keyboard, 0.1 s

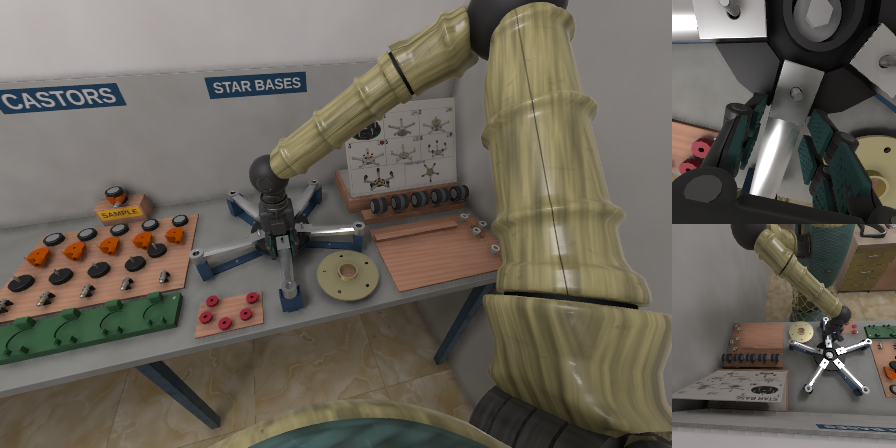R -146 545 517, 0 100 0, 97 0 24, 45. Base. Head -24 42. Camera 623, 0 66 75, 100 0 0

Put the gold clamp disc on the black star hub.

> d11 r12 s3 z23
